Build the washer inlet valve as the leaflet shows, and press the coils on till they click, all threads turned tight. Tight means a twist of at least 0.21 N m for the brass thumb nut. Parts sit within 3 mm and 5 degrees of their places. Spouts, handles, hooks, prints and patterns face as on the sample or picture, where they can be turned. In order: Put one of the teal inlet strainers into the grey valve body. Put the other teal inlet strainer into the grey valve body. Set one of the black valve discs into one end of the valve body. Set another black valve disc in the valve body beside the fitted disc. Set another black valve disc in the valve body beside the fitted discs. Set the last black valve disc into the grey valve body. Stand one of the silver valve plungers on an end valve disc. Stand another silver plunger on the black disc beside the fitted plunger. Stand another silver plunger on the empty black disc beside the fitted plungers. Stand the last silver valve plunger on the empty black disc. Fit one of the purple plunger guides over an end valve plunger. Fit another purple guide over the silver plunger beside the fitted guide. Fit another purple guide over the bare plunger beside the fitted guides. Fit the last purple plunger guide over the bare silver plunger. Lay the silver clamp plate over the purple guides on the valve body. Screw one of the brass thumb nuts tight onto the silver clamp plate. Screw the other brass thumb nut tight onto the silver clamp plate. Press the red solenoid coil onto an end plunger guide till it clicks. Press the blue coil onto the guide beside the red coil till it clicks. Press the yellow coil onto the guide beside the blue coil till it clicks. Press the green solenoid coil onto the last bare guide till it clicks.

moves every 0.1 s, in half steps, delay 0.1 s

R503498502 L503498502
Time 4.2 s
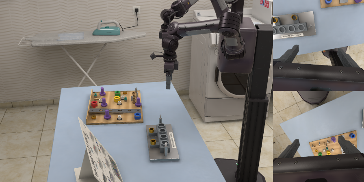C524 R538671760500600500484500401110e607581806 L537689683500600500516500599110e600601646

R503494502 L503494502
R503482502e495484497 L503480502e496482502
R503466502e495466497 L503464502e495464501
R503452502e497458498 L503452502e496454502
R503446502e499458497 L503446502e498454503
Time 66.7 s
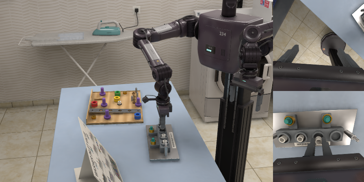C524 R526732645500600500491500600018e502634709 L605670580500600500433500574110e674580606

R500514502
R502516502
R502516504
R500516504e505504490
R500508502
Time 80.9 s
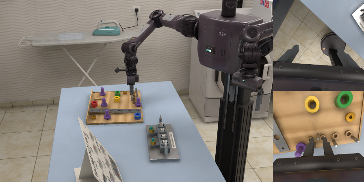C524 R485737756500600500504500600023e529630804 L605669580500600500433500574110e674580606

R504498498
hold
hold
hold
R502506498
R502516498
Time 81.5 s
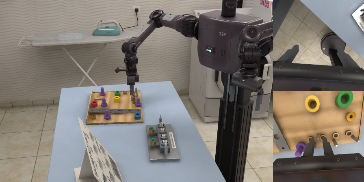C524 R485737755500600500504500600023e528630803 L605669580500600500433500574110e674580606

R502522500
R504524500
R504522500
R502518502
hold
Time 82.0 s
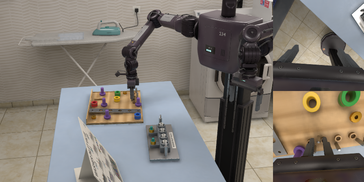C524 R485744755500600500504500600023e525630801 L605669580500600500433500574110e674580606

hold
R502498500500500500484
hold
hold
hold
hold
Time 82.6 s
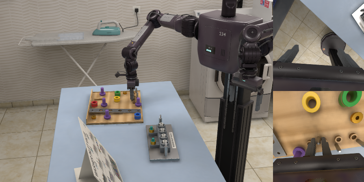C524 R485744756500600500504500600011e524630801 L605669580500600500433500574110e674580606

hold
R502496500
R502482500
R500464496
R505446476
R515436455
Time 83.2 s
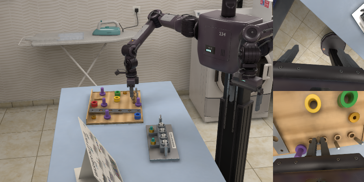C524 R485737753500600500504500600011e527630802 L605669581500600500433500574110e674580606

R524442431
R529456414
R532468408
R532474406
R532480404
